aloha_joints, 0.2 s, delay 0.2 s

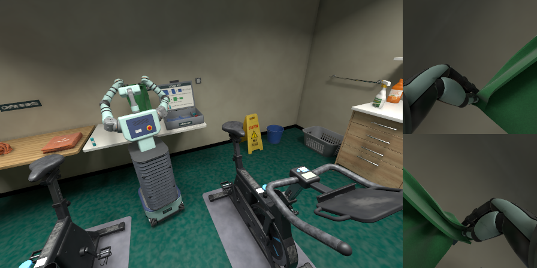R joints 99 55 -24 91 59 -108 74, 658 -266 504, 69 -17 -71, 69 -17 71, 0, tips 10 33 104, 18 45 105, 2 45 107. L joints 121 29 -49 57 57 -69 63, 719 -29 504, 68 -18 -71, -69 17 -71, 0, tips 11 -31 105, 19 -41 105, 2 -43 106. Torso joints 163. Base. Camera -1475 214 822, 78 -43 -46, -52 -85 -8
[2.113, 0.513, -0.854, 0.986, 1.003, -1.212, 1.100, 0.00, 0.011, -0.031, 0.105, 0.019, -0.041, 0.105, 0.002, -0.043, 0.106, 1.732, 0.962, -0.413, 1.580, 1.025, -1.885, 1.295, 0.00, 0.010, 0.033, 0.104, 0.018, 0.045, 0.105, 0.002, 0.045, 0.107, 0.163, 0.000, 0.000, 0.000]

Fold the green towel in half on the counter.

[2.066, 0.543, -0.849, 1.084, 1.012, -1.267, 1.152, 0.00, 0.018, -0.067, 0.085, 0.015, -0.018, 0.092, 0.004, -0.030, 0.098, 1.685, 0.969, -0.400, 1.642, 1.058, -1.941, 1.347, 0.00, 0.018, 0.066, 0.085, 0.016, 0.024, 0.094, 0.005, 0.029, 0.098, 0.163, 0.000, 0.000, 0.000]
